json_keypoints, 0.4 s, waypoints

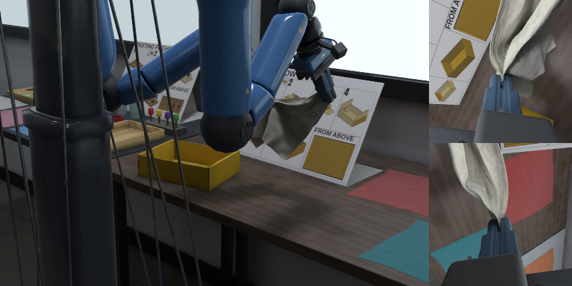R 430 -216 284, 46 -12 -88, 88 -3 47, 2. L 427 -36 239, 54 -12 -83, -83 -25 -50, 2. Base. Camera -687 -894 553, 70 65 -29, 68 -73 1
{"right": {"points": [374.3, -202.3, 389.1, 419.8, -216.1, 278.4, 439.7, -216.7, 288.9]}, "left": {"points": [362.3, -21.5, 339.0, 417.5, -39.0, 233.3, 435.9, -33.5, 244.3]}, "base": [0.0, 0.0, 0.000]}

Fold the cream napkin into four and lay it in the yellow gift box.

{"right": {"points": [383.8, -180.8, 404.8, 432.3, -191.7, 295.1, 450.5, -192.6, 305.3]}, "left": {"points": [361.9, -28.4, 312.2, 427.7, -54.0, 214.6, 442.8, -45.4, 224.6]}, "base": [0.0, -0.1, 0.000]}
